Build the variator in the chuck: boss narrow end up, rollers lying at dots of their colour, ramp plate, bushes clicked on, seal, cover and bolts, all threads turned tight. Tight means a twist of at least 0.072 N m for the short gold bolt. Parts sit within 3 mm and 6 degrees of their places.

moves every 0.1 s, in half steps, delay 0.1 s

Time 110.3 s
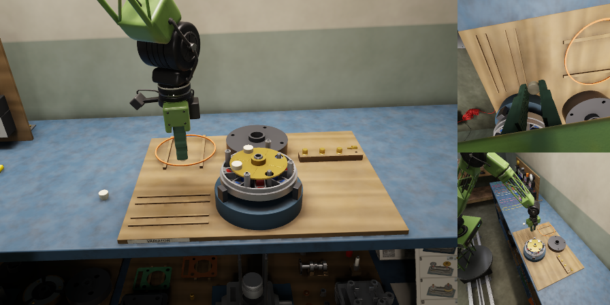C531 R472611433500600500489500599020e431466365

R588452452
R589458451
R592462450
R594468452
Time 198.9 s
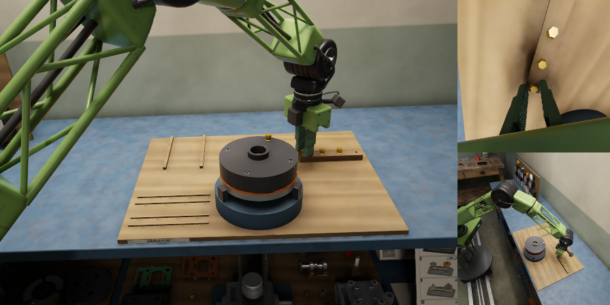C531 R540630461500600500551500414022e476508386

R500500500500500500478
hold
hold
hold
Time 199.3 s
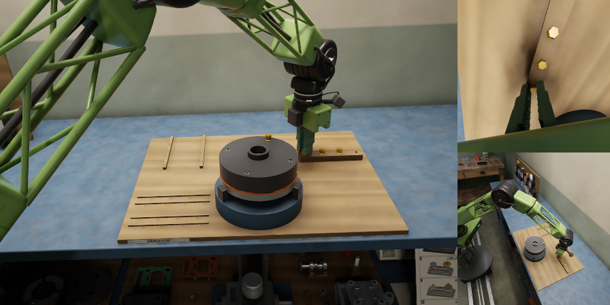C531 R540630461500600500551500414011e476508386

hold
hold
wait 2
R500484500
R498466499500496500500
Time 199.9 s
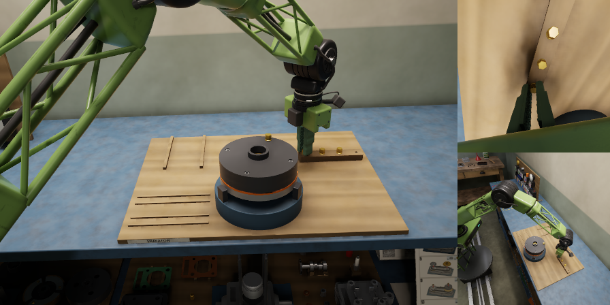C531 R540630461500600500551500414011e475508386

R496444492500478500500
R490434486500458500500
R483434476499442502500
R477444466499434502500
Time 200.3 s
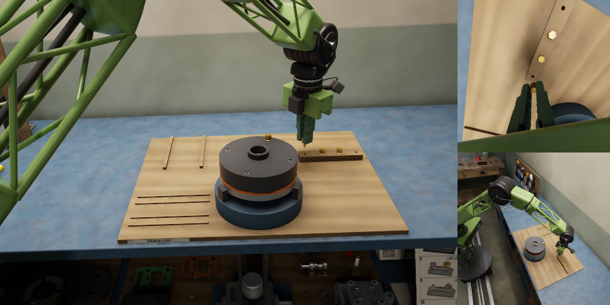C531 R539618459501600500568500427011e472499381

R475456463500432500500
R474460461500432500500
R474466461500432500500
R475470460499432502500
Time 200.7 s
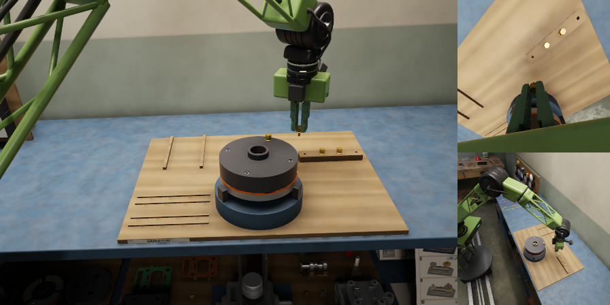C531 R533609451501600500595500470011e466489373

R476474461499432502500
R475478463500432500500
R475478463500432500500
R474478461500432500500
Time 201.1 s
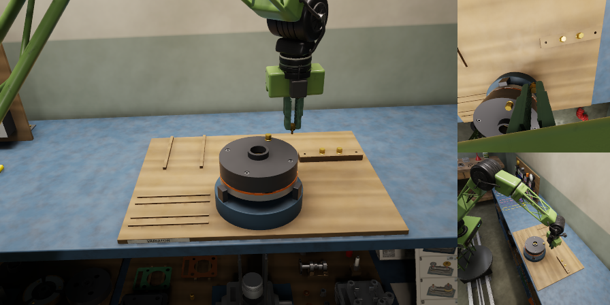C531 R529604444500600500599500514011e463483368

R474480461499432502500
R474480461500432500500
R474482461500432500500
R474484461500432500500
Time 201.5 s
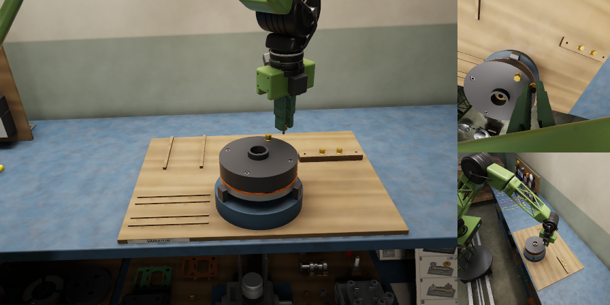C531 R523600435500600501580500560011e458475362

R472486460499432502500
R471486457499432502500
R471486457500432500500
R470488456500432500500
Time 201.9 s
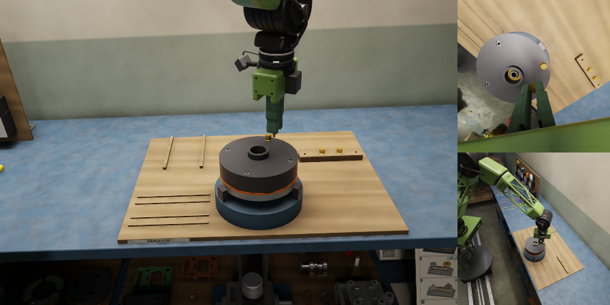C531 R517596427499600500540500592011e453469355

R469490453500432500500
R469494451500432500500
R464496447500432500500
R462502446499434502500
